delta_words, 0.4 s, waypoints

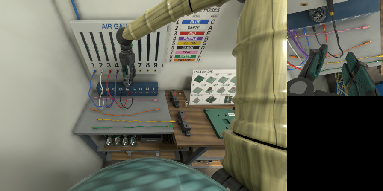R -99 389 603, 0 100 2, 89 1 -46, 45. Base. Camera 1564, 0 70 72, 100 0 0

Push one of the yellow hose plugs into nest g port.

R right 107 down 22 near 64 cw 26 open 7 B500500500
